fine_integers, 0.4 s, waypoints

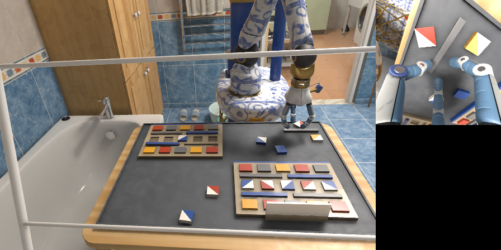R 347 161 55, 0 0 -100, 100 -1 0, 38, tips 0 -21 147, 26 15 147, -26 15 147. Base. Camera 1232 -86 593, -84 -14 -52, -12 99 -8
34710,16123,5482,22283,22143,21,3805,0,-2100,14651,2599,1512,14664,-2604,1491,14680,0,0,0

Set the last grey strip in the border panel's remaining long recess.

34709,16071,5492,22291,22148,35,3821,0,-2052,14659,2613,1509,14658,-2620,1488,14675,107,1485,0
